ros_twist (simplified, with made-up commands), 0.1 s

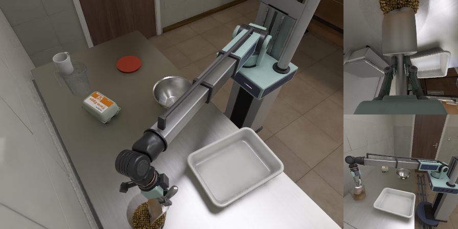R 857 404 199, -26 29 -92, -54 -83 -11, 19. Base. Camera 992 628 990, -35 -50 -79, -82 58 0

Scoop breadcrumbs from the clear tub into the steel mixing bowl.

twist: {linear: {x: 0.030, y: -0.010, z: -0.072}, angular: {x: 0.09, y: 0.08, z: 0.00}}
gripper: {position: 0.000}
cmd_vel: {linear: {x: 0.000, y: 0.000}, angular: {z: 0.00}}
